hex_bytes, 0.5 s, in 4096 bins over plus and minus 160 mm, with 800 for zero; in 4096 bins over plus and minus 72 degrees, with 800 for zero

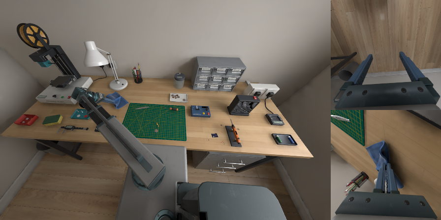R -420 644 602, 40 79 47, -85 52 -14, 3. L -841 695 -187, 0 100 0, -7 0 -100, 80. Camera 684, 0 78 63, 100 0 0

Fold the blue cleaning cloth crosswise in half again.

8155E981B6E3648A14FFF800800800800800800000
